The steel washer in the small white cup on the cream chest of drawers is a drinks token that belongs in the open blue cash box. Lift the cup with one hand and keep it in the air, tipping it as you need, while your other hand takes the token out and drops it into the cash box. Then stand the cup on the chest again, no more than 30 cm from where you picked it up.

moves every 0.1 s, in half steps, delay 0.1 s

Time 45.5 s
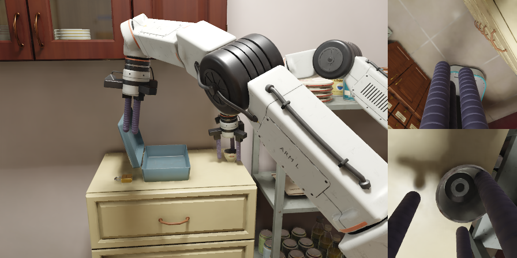C515 R537617551508597523532476592071e601518475 L459565459486599497531507595014e522517378

hold
R500498497500500500507
hold
hold
R502496497
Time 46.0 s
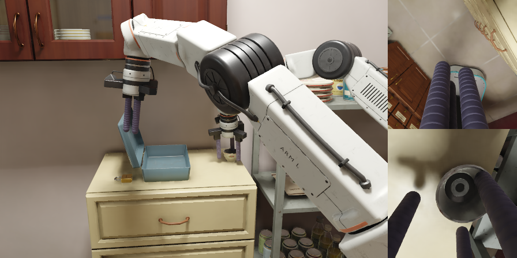C515 R536617551508597523532476592071e601519475 L459565459486599497531507595014e522517378

hold
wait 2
R501486496
R499472492
R498458489499498502500
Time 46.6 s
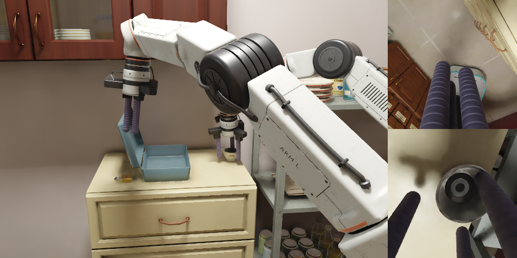C515 R536615550508597523532476592071e601517474 L459565459486599497531507595014e522517378

R498452486500494503500
R487462484504484508500
R476478478507474515500
R469486475510472517500
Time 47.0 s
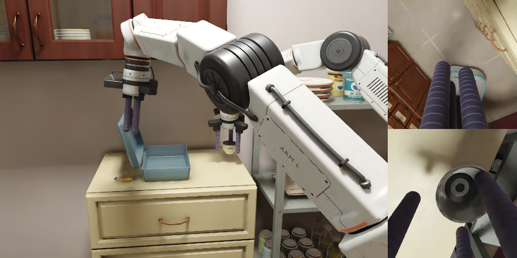C515 R533607547499597525522476594071e607512472 L459565458486599497531507595014e522517378

R465484473510472517500
R462482471509472519500
R460482469510472520500
R460482467512472518500
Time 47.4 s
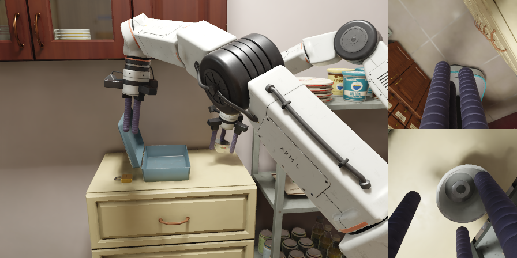C515 R525604541480593531505470595071e614506471 L459565458486599497531507595014e522518378

R460480464512470518500e518490498
R460480464512472518500
R458482465510472520500
R457482464512472518500
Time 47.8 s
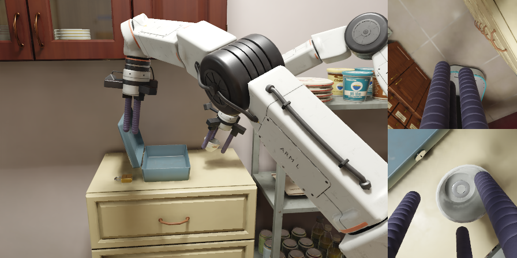C515 R515601534461586532489461592071e619503470 L459565458486599497531507595014e522518378

R458482463512472518500
R457482460512472518500
R457480460513472519500
R456480459513472519500
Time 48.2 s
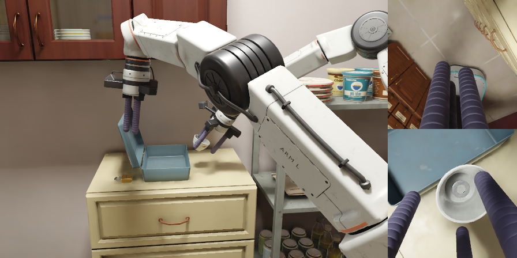C515 R505597526443577530477450584071e623503472 L459565459486599497531507595014e522518378

R455482456512472521500
R457482457513474519500
R457482457513474519500
R455484453513474519500
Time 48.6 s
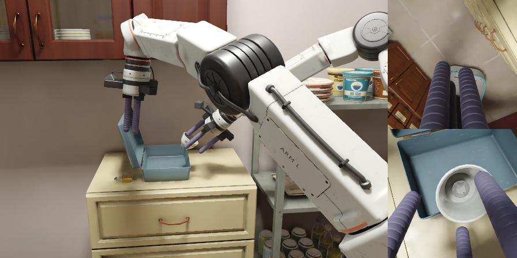C515 R495594517427564523469438572071e624504474 L459565458486599497531507595014e522518378

R455484453513474519500
R454482450513474519500
R454484450515474520500
R454484450515474520500
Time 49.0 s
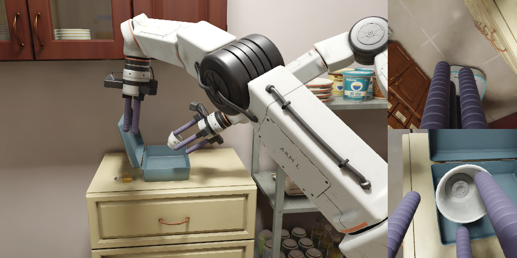C515 R485591507415551514465427558071e622507477 L459565459486599497531507595014e522518378

R454484448515474520500
R454486448515474520500
R453486445515476520500
R453488442515476523500
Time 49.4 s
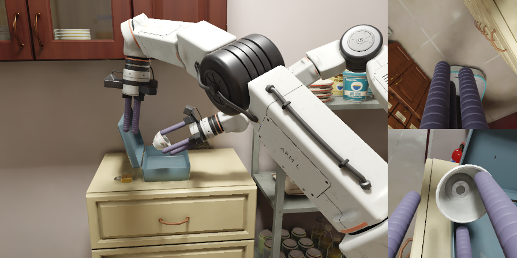C515 R474588496407537502467416543071e617513481 L459565459486599497531507595014e522518378

R451488438515476523500
R449488437517478522500
R449492437518480523500
R448494431519482526500
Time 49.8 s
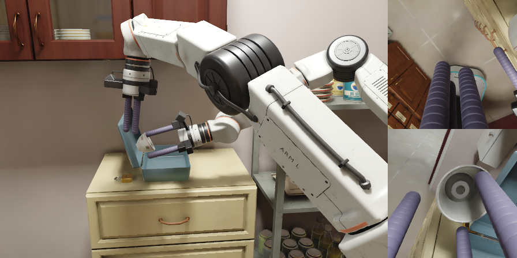C515 R462586482403521489476406526071e608520483 L459565458486599497531507595014e522518378

R448494428519484526500e438544490
R447496423519486526500e433542480
R448496418517490527500e434544475 L503500495
R459492424517496524500e443536474 L501508496
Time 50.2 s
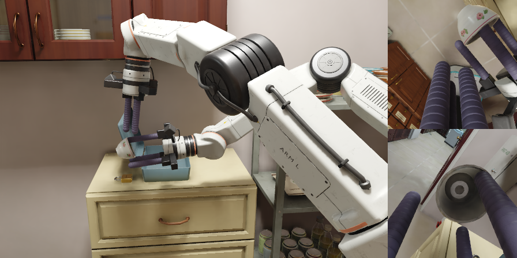C515 R450586466402505480493401511071e595528479 L459565458486599497531507595014e522517378

R472486436517498522500e454526475 L501514496
R486482454511498515500 L501522496
R495480472507498510500 L501524498e484516501
R501486488 L501524498e486518502
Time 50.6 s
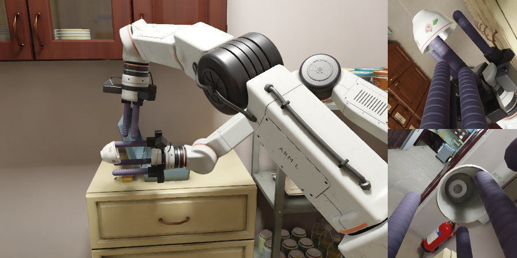C515 R445583456402495479505400501071e590531474 L459570458486599497531507595014e521517377

L501518498
L502508497
hold
hold
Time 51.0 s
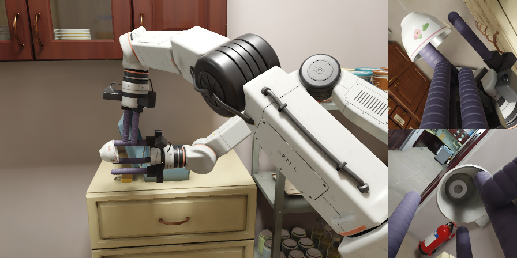C515 R445582455403494479506400501071e590531474 L458572458486599497531507595014e520518376

hold
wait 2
L503498500
R503496500 L504498501
hold
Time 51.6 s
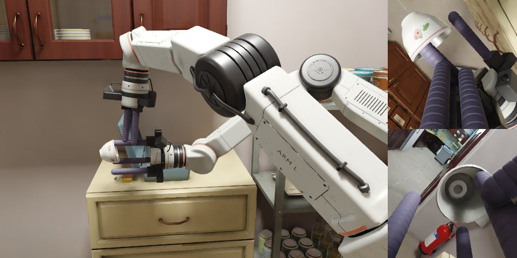C515 R445582455402494479506400501071e590531474 L458572458486599497531507595014e520518377

hold
hold
R503498500 L496508495500498500500
L492520494
L487536494
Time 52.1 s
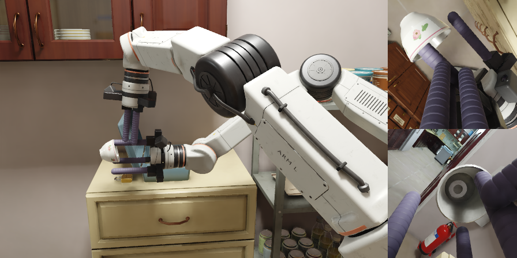C515 R445582455402494479506400501071e590531474 L458574458486599497530507595014e520519377

L487546494501498498500
L490548493
L493544495
L497532498
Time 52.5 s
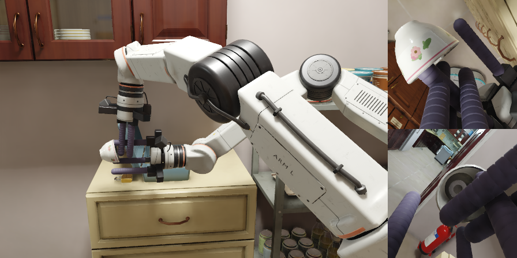C515 R445582456402494479506400501071e590531474 L455584457488599497529507595014e517520376

R504496498499500502500 L500518497500500503500
R504496498499500509500 L501506498499500509500
R504494498497500515500 L501500498497500515500
R504494501496500519500 L501500498496500519500
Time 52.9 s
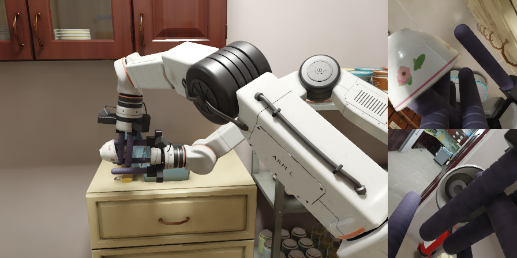C515 R445582455403490479510400502071e589534476 L454588457483599496529509595014e519519376

R506494502495500524500 L500502497495500524500
R506494499494500525500 L500498497494500525500e521488508
R504494501494500525500 L500498497495500524500
R503494500495500521500 L498500499495500521500
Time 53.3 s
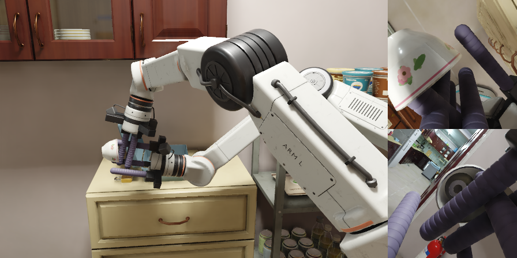C515 R446581455406473479526404506071e587544481 L453588457467594493527517595014e524514376

R504494498496500517500e484538501 L500500497496500517500
R506494499497500510500 L501498498499500509500
hold
hold
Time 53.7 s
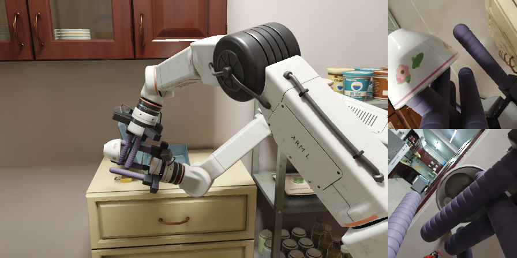C515 R446580456409463480536407508071e585549481 L452589457458590491524521595014e528512378

hold
hold
R501498498
R501498498501500498500 L504498498
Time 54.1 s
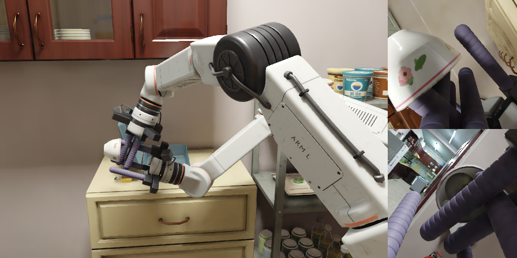C515 R446580456409463480536407508071e585549481 L452589457458590491525521595014e528513378

R502500497503500490500 L508498499501500491500
R502500497504500483500 L512498501504500483515
R501498498504500488500 L507498500504500488500
hold
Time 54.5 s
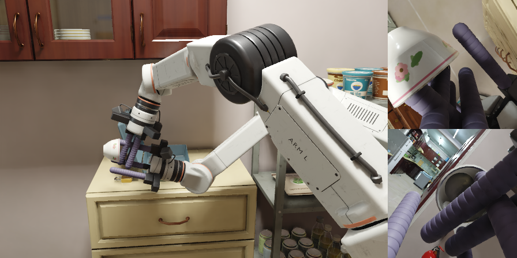C515 R446581456407471479529404506071e587544480 L454589457464593492526518595014e525514377

hold
hold
hold
hold
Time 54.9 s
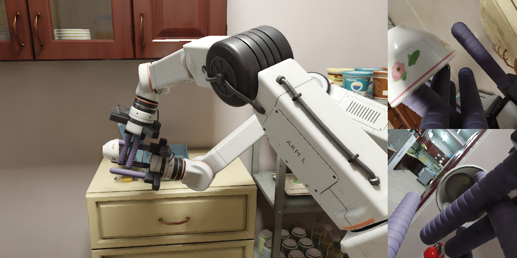C515 R446581456406472479528404506071e587544480 L454589457465593492526518595023e525514377

hold
hold
hold
hold
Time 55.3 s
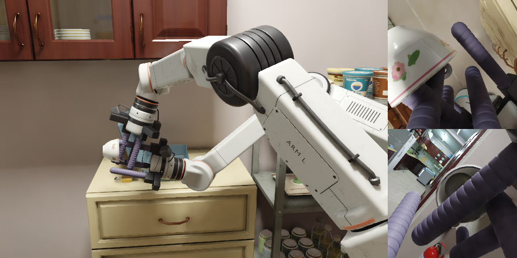C515 R446581456406472479528404506071e587544480 L454589457465593492526518595029e525514377

hold
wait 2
R502496497
hold
hold
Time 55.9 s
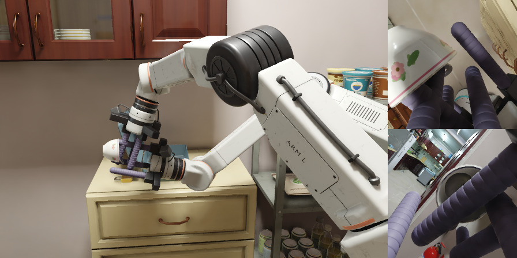C515 R446581455406471479528404506071e587544480 L454589457465593492526518595029e525514377

hold
L504498498500500500494
hold
hold
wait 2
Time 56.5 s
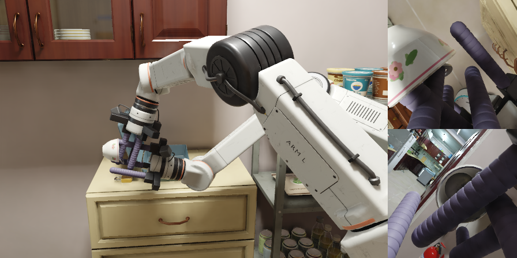C515 R446581455406471479528404506071e587544480 L454589457465593492526518595027e525514377

hold
hold
L504494498
hold
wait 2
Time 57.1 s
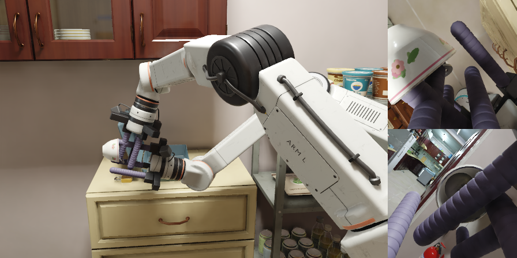C515 R446581455406471479528404506071e587544480 L454588457465593492526518595027e525514377

L507486500
L512472501
L520456502
L529446504
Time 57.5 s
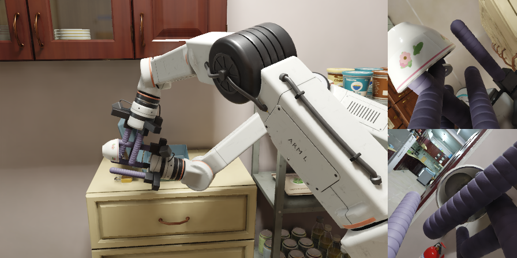C515 R445581455406472479528404506071e587544480 L456583458465593492526517595027e527512376

L535436506
R504498501498500499500 L535432506501502498500
R507498510496500495500 L527440507506514499500
R511496523495500489500 L519452508512528501500
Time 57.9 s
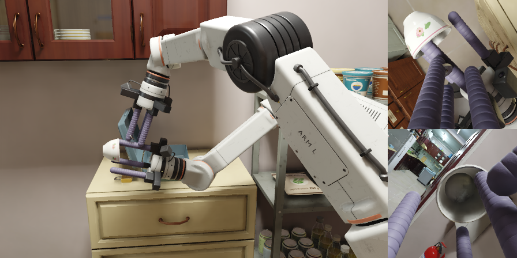C515 R446581456406473480526404507071e587543481 L463570460465594496531516594027e532508374

R518496540494500481500 L511462505514532500500e482480450
R526496553489500475500 L508468503516530499500e474488450
R531496559485502470500e541450507 L505476503516530499500e474494454
R535500562483506466500e543448501 L504484508514528500500e472500460
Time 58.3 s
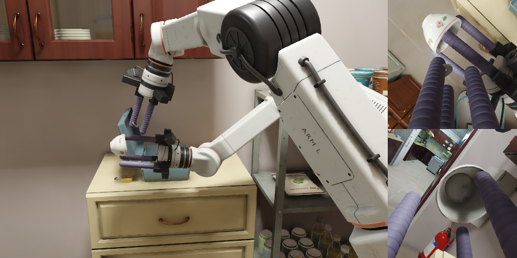C515 R451581468402488482509402516071e596533483 L464563461466593514552506585027e528503362

R537500561483508466500e543452501 L502492511513526499500
R537504558483510468500e542458500 L502500514512524496500
R538504557483512468500e539464501 L503510520511522495500
R539506555483514468500e538468502 L503516524510520497500
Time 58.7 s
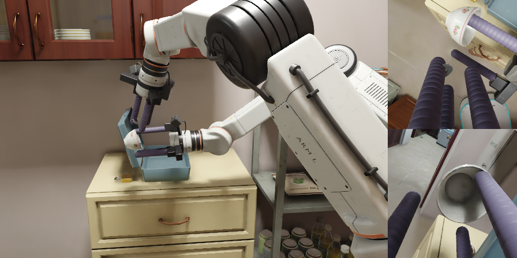C515 R459582481401511490486405529071e606523483 L464563465472592528567498574027e522504356

R541506553482516470500e537474504 L504520530508516499500
R543508553482516470500e537482507 L506526533508514499500
R546508552484518471500e536490511 L507528539508514499500
R547508551484520471500e536498518 L507532542507512497500
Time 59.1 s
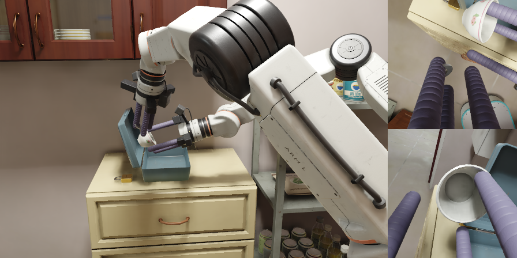C515 R468584494405532499471415544071e616517484 L465569472477590537575492566027e517509357

R547510548484520471500e532502520 L507536545505508496500
R548512549484520474500e529504518 L508538547504508498500
R550514548484522474500e523502512 L507538549504508501500
R551514549484524474500e517498507 L508538550504506501500
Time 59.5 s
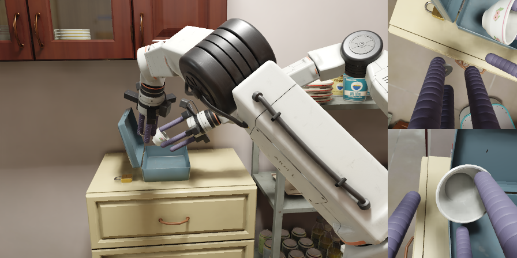C515 R479587505415552508463429560071e623515486 L466578483481590540579489560027e514516365

R552512547486524475500e510494500 L508538550503504500500
R554514546486526475500 L510538551503502500500
R555514547486526475500 L510540551504502501500
R556516545487528476500 L511538550
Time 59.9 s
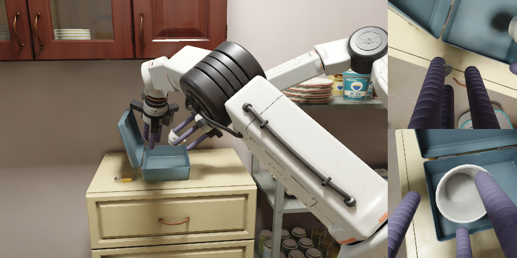C515 R490591516428568516464444574071e627512485 L468587496483589542581488558027e515523376

R555516544489528477500 L513538554503502502500
R555516544488528479500 L517538556503504502500
R554516541490528480500 L518538557505504503500
R550514536491526481500 L519534553
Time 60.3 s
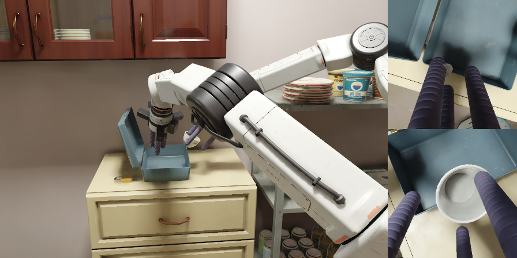C515 R502595526444580523473457586071e627510482 L471596509483588545582488556027e517533387

R537508524495520487500 L517524539503500502500
R522506513496514492500 L513514524
R512500504 L506504509
R504498498
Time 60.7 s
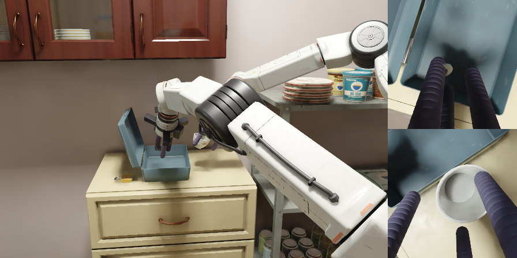C515 R508597531453584525480462590071e626509481 L474600516482587545582488556027e520538394

R501498496501500498500
hold
R500496497
hold
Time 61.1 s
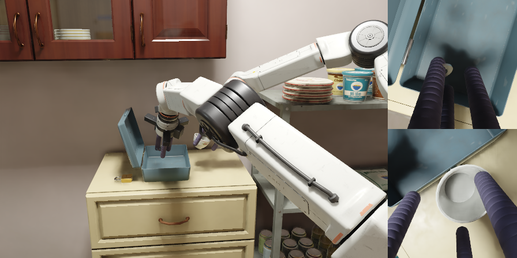C515 R508597531453585526480462590071e625509481 L473600516482587546582488556027e520538394

hold
R501498496 L502498494
L500498493
L499496492
hold
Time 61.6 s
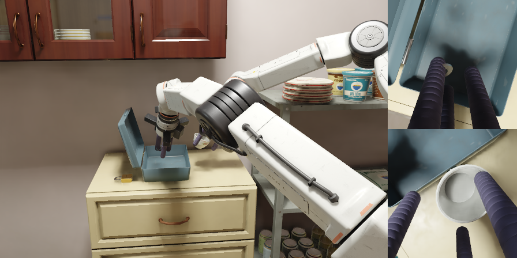C515 R508597531453585526480462590071e625509481 L473600515482587546582488556027e520538393

hold
hold
L503508500
R502498497 L502518504
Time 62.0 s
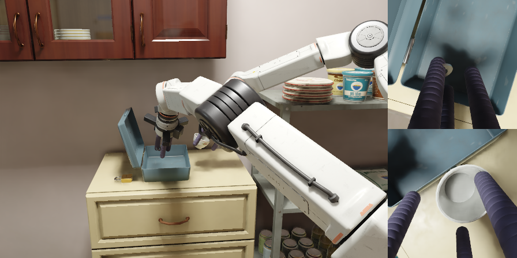C515 R508597531453585526480462590071e625509481 L473600515482587546582488556027e520538394

R513504499500504497500 L499534512
R525512503499508494500 L498546516
R540524506497514490500 L500552520
R554532507496520485500 L502548518
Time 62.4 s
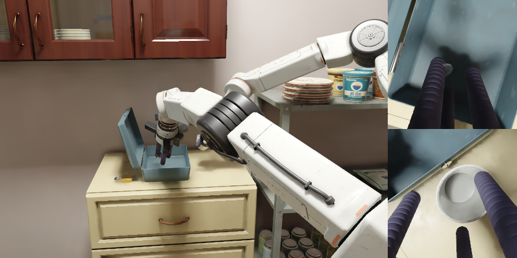C515 R513600532458587527484464592071e625508480 L473610520482587545582488556027e521547399

R557532506496526482500 L504538512
R553526506494528481500 L499522504502500501515
R545522503492528480500 L500508497
R538520502492528477500 L501502496
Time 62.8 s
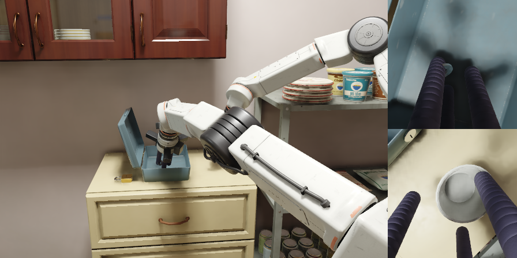C515 R525607534477593529498470595071e621506476 L473616522482587546582488555043e522553402

R529514501492526477500e444516485
R523510502492526480500 L503498495
R518510498493524483500
R515512496494522484500
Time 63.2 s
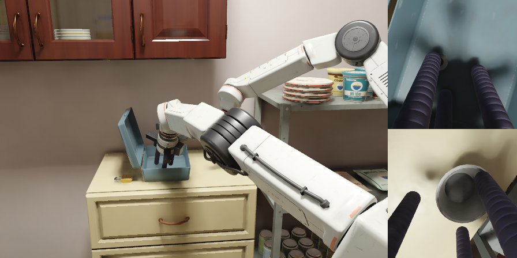C515 R530611535497597525513475596071e611509473 L473616523482587546582488555042e522553402

R508516496495514489500 L501488491
R503520495497508493500 L502478487
R504520498 L506464482
R502516497 L506450477
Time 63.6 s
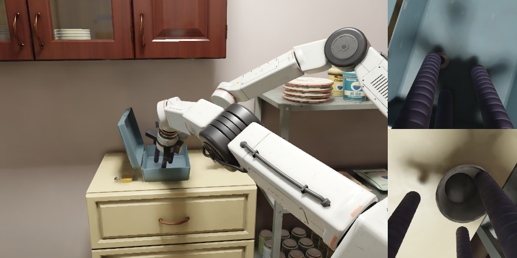C515 R531615535505597523519477595071e606513473 L473612521482587546582488555042e522548400

R502508497 L506438470e489468477
R501502496 L508434461
R500500497 L508438451
R500498497500500500522 L506442443
